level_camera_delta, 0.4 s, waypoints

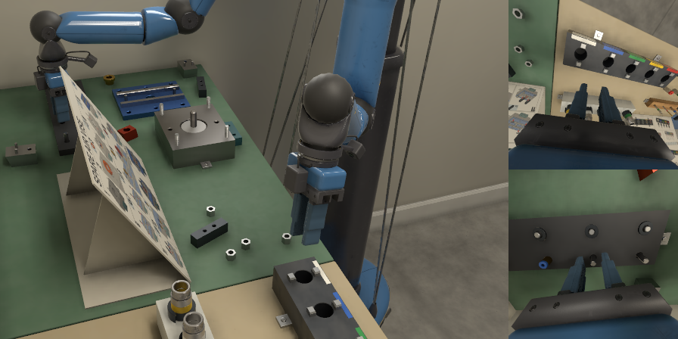R -445 808 1359, 0 100 0, 47 0 -88, 32. L 109 669 777, -9 96 -25, 48 -18 -86, 24. Base. Camera 1711, 2 58 82, 100 -4 0

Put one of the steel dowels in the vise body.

R500506500500500500468 L500500500500500500499 B500500500
